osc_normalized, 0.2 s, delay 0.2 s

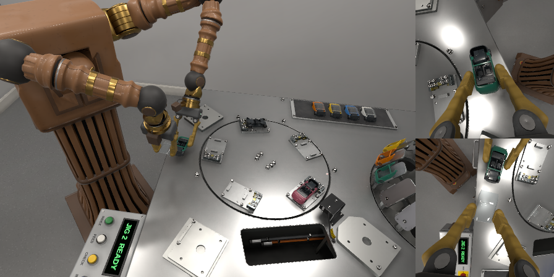R 495 119 131, -12 16 -98, 81 59 0, 35. L 425 225 45, 36 -50 -79, -82 -57 0, 41. Camera 1003 -131 726, -55 45 -70, 60 80 3

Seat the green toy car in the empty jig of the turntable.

[-0.003, 0.011, -0.006, -0.007, -0.007, -0.013, 0.42, 0.105, -0.145, 0.024, 0.002, -0.001, 0.015, 0.61]
